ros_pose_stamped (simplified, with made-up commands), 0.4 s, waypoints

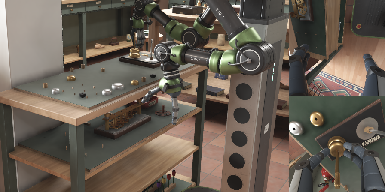R 653 -315 104, 0 0 -100, -88 47 0, 32, tips 0 -25 146, 12 25 147, -12 24 147. L 176 216 -8, 39 -2 -92, -92 5 -39, 126, tips 0 75 145, 12 -74 147, -12 -74 147. Base. Camera -638 1573 565, 52 -80 -31, -83 -55 3
right_pose: {position: {x: 0.6527, y: -0.3151, z: 0.1045}, orientation: {x: 0.516, y: -0.857, z: -0.001, w: 0.000}}
right_gripper: {position: 0.0323}
right_thumb: {thumb_x: 0.0000, thumb_y: -0.0253, thumb_z: 0.1457}
right_index: {index_x: 0.0115, index_y: 0.0246, index_z: 0.1468}
right_middle: {middle_x: -0.0115, middle_y: 0.0236, middle_z: 0.1470}
left_pose: {position: {x: 0.1758, y: 0.2162, z: -0.0084}, orientation: {x: -0.676, y: 0.710, z: -0.142, w: 0.136}}
left_gripper: {position: 0.1261}
left_thumb: {thumb_x: 0.0000, thumb_y: 0.0752, thumb_z: 0.1454}
left_index: {index_x: 0.0115, index_y: -0.0741, index_z: 0.1465}
left_middle: {middle_x: -0.0115, middle_y: -0.0741, middle_z: 0.1465}
base: {forward: 0.0000, left: 0.0000, turn_left: 0.000}

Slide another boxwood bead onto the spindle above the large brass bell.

right_pose: {position: {x: 0.5972, y: -0.3739, z: 0.1307}, orientation: {x: 0.502, y: -0.865, z: -0.001, w: 0.000}}
right_gripper: {position: 0.0256}
right_thumb: {thumb_x: 0.0000, thumb_y: -0.0223, thumb_z: 0.1453}
right_index: {index_x: 0.0115, index_y: 0.0223, index_z: 0.1464}
right_middle: {middle_x: -0.0115, middle_y: 0.0213, middle_z: 0.1466}
left_pose: {position: {x: 0.1757, y: 0.2160, z: -0.0083}, orientation: {x: -0.676, y: 0.710, z: -0.142, w: 0.136}}
